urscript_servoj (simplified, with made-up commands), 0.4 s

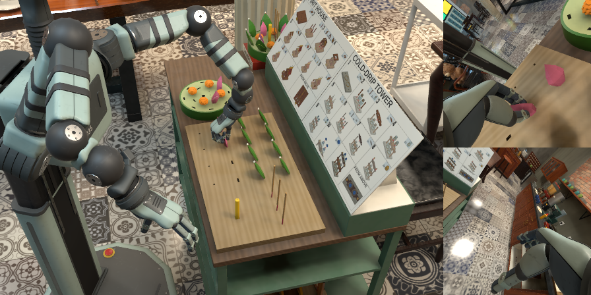R joints 155 -19 -61 119 -61 -15 -7, 443 -331 438, 0 0 -100, 100 0 0, 81, tips 13 -10 103, 18 89 104, 3 90 105, -11 90 102. L joints 98 47 39 84 58 -32 150, 378 366 58, 17 9 -98, 88 44 20, 7, tips 13 -27 105, 20 -47 106, 5 -47 106, -8 -34 56. Torso joints 791. Base. Camera 695 -876 1214, -19 71 -68, 97 24 -2
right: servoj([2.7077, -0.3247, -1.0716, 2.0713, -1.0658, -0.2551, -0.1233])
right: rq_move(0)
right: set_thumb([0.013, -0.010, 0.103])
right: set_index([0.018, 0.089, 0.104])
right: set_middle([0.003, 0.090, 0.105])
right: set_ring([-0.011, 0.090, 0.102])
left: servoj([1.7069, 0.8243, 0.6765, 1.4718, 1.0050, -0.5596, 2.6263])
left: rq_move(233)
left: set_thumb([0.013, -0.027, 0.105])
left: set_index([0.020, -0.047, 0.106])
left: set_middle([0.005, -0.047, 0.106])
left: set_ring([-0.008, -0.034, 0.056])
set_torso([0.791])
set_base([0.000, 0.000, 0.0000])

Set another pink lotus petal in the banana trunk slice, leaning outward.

right: servoj([2.7086, -0.3247, -1.0724, 2.0727, -1.0661, -0.2553, -0.1246])
left: servoj([1.7794, 0.8493, 0.6716, 1.5223, 1.0536, -0.5666, 2.6279])
left: rq_move(255)
left: set_thumb([0.013, -0.031, 0.104])
left: set_index([0.020, -0.046, 0.105])
left: set_middle([0.005, -0.048, 0.105])
left: set_ring([-0.008, -0.034, 0.054])
set_base([0.000, 0.000, -0.0002])
